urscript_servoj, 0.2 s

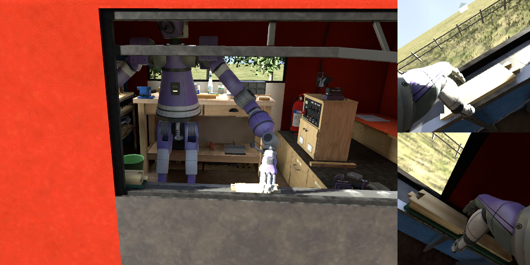R joints 14 50 -33 107 18 -52 45, 402 -263 835, 0 0 -100, 100 -1 0, 85, tips 15 -4 125, 21 97 126, 4 97 125, -13 97 122. L joints 29 42 -27 39 102 -29 -54, 436 461 733, 4 -12 -99, -100 2 -4, 67, tips 15 -5 124, 21 -87 126, 4 -87 125, -13 -87 122. Torso joints 532. Base. Camera 1514 230 1293, -96 -6 -28, -7 100 1
servoj([0.2414, 0.8663, -0.5749, 1.8611, 0.3179, -0.9162, 0.7860]) # right
rq_move(28) # right
set_thumb([0.015, -0.004, 0.125]) # right
set_index([0.021, 0.097, 0.126]) # right
set_middle([0.004, 0.097, 0.125]) # right
set_ring([-0.013, 0.097, 0.122]) # right
servoj([0.5048, 0.7373, -0.4766, 0.6758, 1.7808, -0.5110, -0.9485]) # left
rq_move(78) # left
set_thumb([0.015, -0.005, 0.124]) # left
set_index([0.021, -0.087, 0.126]) # left
set_middle([0.004, -0.087, 0.125]) # left
set_ring([-0.013, -0.087, 0.122]) # left
set_torso([0.532])
set_base([0.000, 0.000, 0.0000])

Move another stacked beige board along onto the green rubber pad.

set_thumb([0.015, -0.003, 0.125]) # right
servoj([0.5035, 0.7394, -0.4779, 0.6801, 1.7795, -0.5103, -0.9439]) # left
rq_move(72) # left
set_index([0.021, -0.088, 0.125]) # left
set_middle([0.004, -0.089, 0.125]) # left
set_ring([-0.013, -0.089, 0.122]) # left
